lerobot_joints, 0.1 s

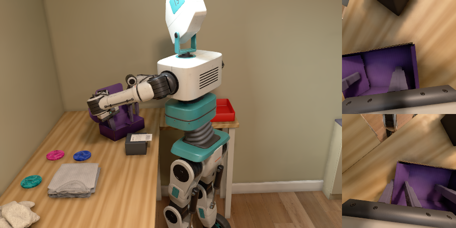R joints 59 7 -64 73 54 -99 61, 499 -25 49, 0 0 -100, 9 100 0, 35. L joints 69 31 -86 77 82 -73 39, 519 136 15, -1 -17 -98, 11 98 -17, 0. Torso joints 401. Base. Camera -810 1212 873, 58 -71 -41, -79 -62 -4
{"right_j1.pos": 59.0, "right_j2.pos": 7.5, "right_j3.pos": -64.3, "right_j4.pos": 73.2, "right_j5.pos": 54.3, "right_j6.pos": -98.6, "right_j7.pos": 61.0, "right_grip.pos": 27, "left_j1.pos": 69.5, "left_j2.pos": 30.9, "left_j3.pos": -86.3, "left_j4.pos": 77.3, "left_j5.pos": 81.8, "left_j6.pos": -72.7, "left_j7.pos": 39.3, "left_grip.pos": 0, "t1.pos": 400.7, "forward.pos": 0.0, "left.pos": 0.0, "turn_left.pos": 0.0}

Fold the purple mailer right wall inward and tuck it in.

{"right_j1.pos": 57.9, "right_j2.pos": 7.7, "right_j3.pos": -65.0, "right_j4.pos": 72.3, "right_j5.pos": 53.3, "right_j6.pos": -97.2, "right_j7.pos": 60.4, "right_grip.pos": 24, "left_j1.pos": 68.9, "left_j2.pos": 30.6, "left_j3.pos": -86.6, "left_j4.pos": 76.5, "left_j5.pos": 81.7, "left_j6.pos": -72.1, "left_j7.pos": 38.8, "left_grip.pos": 0, "t1.pos": 400.1, "forward.pos": 0.0, "left.pos": 0.0, "turn_left.pos": 0.0}
